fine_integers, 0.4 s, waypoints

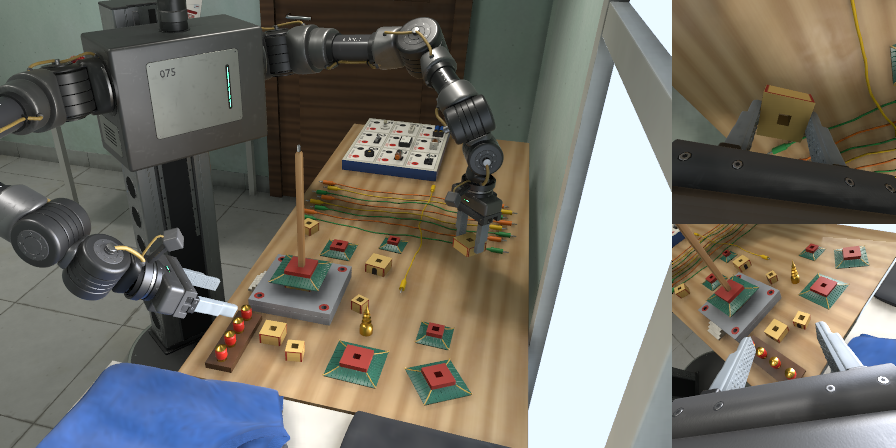R 594 -215 160, 12 82 -56, 99 -15 0, 71. L 645 363 74, 0 0 -100, -99 15 0, 50. Base. Camera 1326 -550 762, -68 53 -51, 62 79 1
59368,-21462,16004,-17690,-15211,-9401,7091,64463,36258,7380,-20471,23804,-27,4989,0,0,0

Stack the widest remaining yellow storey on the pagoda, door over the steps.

59375,-21424,16007,-17697,-15215,-9399,7091,52352,24646,6912,-23672,20552,120,3989,2,0,-2
